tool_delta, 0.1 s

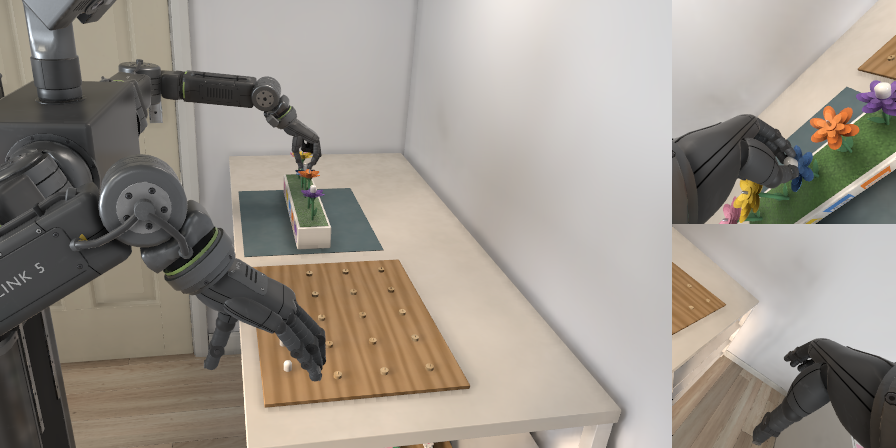R -57 375 482, 0 100 0, 100 0 8, 81, tips 13 -10 103, 18 89 104, 3 90 105, -11 90 102, -24 88 86. L -56 512 1447, 0 100 0, -98 0 -18, 8, tips 13 -28 105, 20 -48 105, 6 -49 105, -8 -34 52, -18 -33 48. Base. Camera 661, 2 42 91, 100 -4 0

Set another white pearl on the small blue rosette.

L500500500500500500492t500495499i500502499m500502499r500500500l500500501 B500500500
